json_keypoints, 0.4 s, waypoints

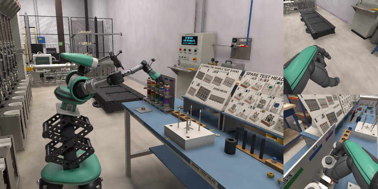R 752 -291 1039, 57 11 -81, 19 -98 1, 24, tips 15 19 124, 14 71 125, 6 46 63, -10 43 56, -22 42 51. L 636 433 1081, 57 -11 -82, -18 -98 1, 42, tips 15 -8 124, 15 -86 126, 6 -43 74, -10 -40 66, -22 -39 60. Base. Camera -130 -1933 1407, 38 89 -25, 92 -39 0
{"right": {"points": [683.7, -303.9, 1136.7, 748.1, -269.4, 1039.0, 756.5, -312.6, 1039.2], "thumb": [15.5, 19.2, 124.3], "index": [14.2, 70.8, 125.3], "middle": [6.2, 45.5, 62.7], "ring": [-9.9, 43.0, 56.2], "little": [-21.9, 41.6, 50.6]}, "left": {"points": [567.8, 446.3, 1178.9, 630.0, 402.5, 1081.1, 641.3, 463.0, 1080.5], "thumb": [14.7, -8.0, 124.1], "index": [14.7, -85.6, 125.7], "middle": [6.1, -43.4, 73.8], "ring": [-10.1, -40.0, 65.9], "little": [-21.6, -38.7, 59.7]}, "base": [0.0, 0.0, 0.000]}

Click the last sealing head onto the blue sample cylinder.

{"right": {"points": [681.9, -303.1, 1115.6, 748.5, -276.5, 1018.2, 753.8, -305.1, 1018.4], "thumb": [17.0, 50.1, 115.3], "index": [19.4, 40.1, 114.5], "middle": [6.3, 44.8, 63.5], "ring": [-10.0, 43.2, 56.1], "little": [-21.5, 41.6, 50.5]}, "left": {"points": [568.3, 446.6, 1179.2, 630.4, 402.5, 1081.5, 641.8, 463.5, 1080.9], "thumb": [14.2, -7.7, 124.1], "index": [14.9, -86.1, 125.6], "middle": [6.1, -43.4, 73.9], "ring": [-10.2, -40.0, 65.8], "little": [-21.3, -38.6, 59.8]}, "base": [0.0, 0.2, 0.000]}
